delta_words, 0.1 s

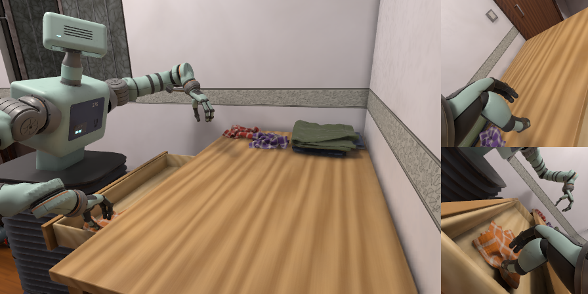R -351 427 679, 9 97 23, 34 -25 91, 26, tips 12 20 105, 18 59 105, 4 58 105. L -75 227 1033, 9 99 -10, -69 14 71, 44, tips 12 -11 104, 18 -67 105, 3 -68 105. Base. Camera 1160, -1 31 95, 100 4 0

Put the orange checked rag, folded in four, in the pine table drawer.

R right 2 up 25 away 1 tipnear 5 tipleft 2 open 4t500499500i500501500m500501500 L right 0 tipaway 0 open 1t500500500i500500500m500501500 B500500500
